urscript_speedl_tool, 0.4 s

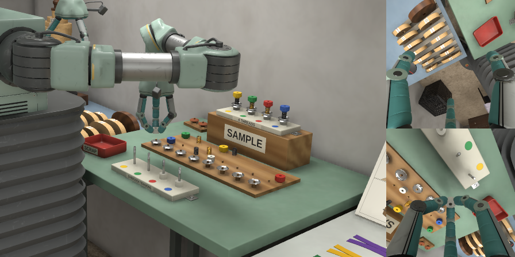R -80 455 1456, 0 100 0, -90 0 44, 13, tips 0 -15 146, 13 7 146, -12 7 146. L -344 299 1702, 0 100 0, 67 0 -75, 142, tips 0 82 147, 71 -41 147, -71 -41 147. Base. Camera 559, 1 30 95, 100 -4 0

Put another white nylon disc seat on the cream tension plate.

speedl(in_tool([0.104, 0.044, 0.041, -0.01, -0.01, -0.22]), a=5) # right
rq_move(255) # right
set_thumb([0.000, 0.000, 0.000]) # right
set_index([0.000, 0.000, 0.000]) # right
set_middle([0.000, 0.000, 0.000]) # right
speedl(in_tool([0.000, 0.000, 0.000, 0.00, 0.00, 0.00]), a=5) # left
rq_move(0) # left
set_thumb([0.000, 0.000, 0.000]) # left
set_index([0.000, 0.000, 0.000]) # left
set_middle([0.000, 0.000, 0.000]) # left
set_base([0.000, 0.000, 0.000])
